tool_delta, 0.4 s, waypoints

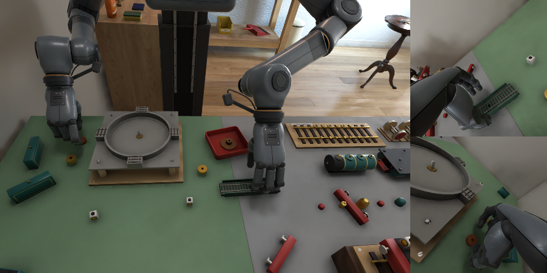R -313 483 449, 0 100 0, 19 0 -98, 20, tips 17 22 107, 26 71 109, 6 44 75, -13 40 66. L 159 453 326, 1 100 0, -10 0 99, 54, tips 17 -12 124, 27 -82 125, 6 -82 125, -16 -82 121. Base. Camera 510, 6 71 70, 100 -9 0

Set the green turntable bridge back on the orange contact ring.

R500500500500500500499t500500500i500499500m500500500r500500499 L501500511501500500499t500500500i500500500r500500500
